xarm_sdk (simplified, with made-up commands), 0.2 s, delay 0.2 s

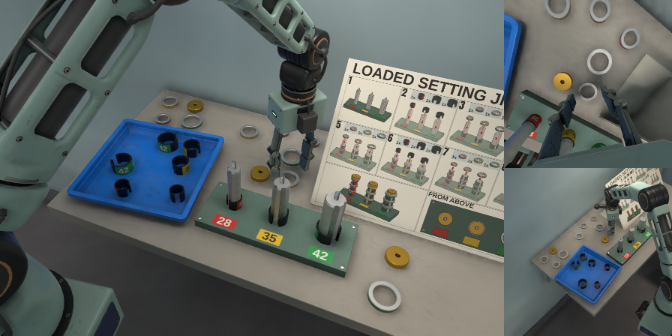R 505 -291 49, 0 -1 -100, 61 -79 1, 60. Base. Camera -133 -333 653, 70 14 -70, 22 -98 2
arm.set_servo_cartesian([504.5, -290.8, 48.8, 179.4, 0.1, 37.9])
arm.set_gripper_position(372)
base.move(0.0, 0.0, 0.0)

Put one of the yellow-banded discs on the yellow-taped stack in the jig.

arm.set_servo_cartesian([504.1, -290.8, 42.4, 179.4, 0.1, 38.0])
base.move(0.1, 0.0, 0.0)
